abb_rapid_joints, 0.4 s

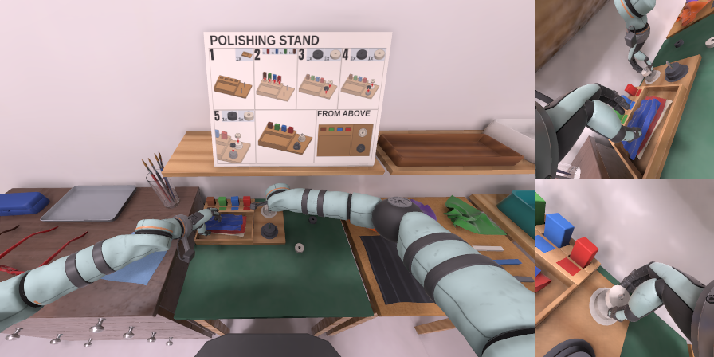R joints 73 24 -82 72 50 -66 103, 592 -6 59, 5 9 -99, 100 0 5, 35, tips 12 13 105, 18 61 105, 3 61 105. L joints 28 62 -43 123 40 -51 55, 458 181 118, 22 -13 -97, -84 48 -26, 36, tips 13 -15 105, 18 -63 105, 3 -64 105. Torso joints 252. Base. Head 0 37. Camera 141 1 642, 72 0 -69, 0 -100 0
T_ROB_R: MoveAbsJ [72.7,24.0,-81.5,72.2,49.9,-66.0,103.1], vmax, fine, tool0;
T_ROB_R: g_MoveTo 35.5;
T_ROB_R: Set_thumb [11.5,13.0,104.8];
T_ROB_R: Set_index [17.8,61.3,105.4];
T_ROB_R: Set_middle [2.9,60.8,105.3];
T_ROB_L: MoveAbsJ [27.8,61.7,-42.7,123.2,40.1,-51.2,54.6], vmax, fine, tool0;
T_ROB_L: g_MoveTo 36.2;
T_ROB_L: Set_thumb [12.9,-14.6,104.6];
T_ROB_L: Set_index [17.6,-63.2,105.1];
T_ROB_L: Set_middle [3.3,-63.5,105.2];
Set_torso [251.7];
Set_base [0.0,0.0,0.0];
Set_head [-0.1,37.2];

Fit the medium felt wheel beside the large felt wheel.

T_ROB_R: MoveAbsJ [71.9,23.1,-81.8,70.6,48.6,-64.7,102.8], vmax, fine, tool0;
T_ROB_R: g_MoveTo 20.5;
T_ROB_R: Set_thumb [13.5,26.0,102.8];
T_ROB_R: Set_index [17.0,52.9,103.3];
T_ROB_R: Set_middle [3.2,56.3,104.2];
T_ROB_L: Set_thumb [13.1,-14.1,104.6];
T_ROB_L: Set_index [17.6,-63.7,105.1];
T_ROB_L: Set_middle [3.3,-63.6,105.2];
Set_base [0.1,0.0,0.0];
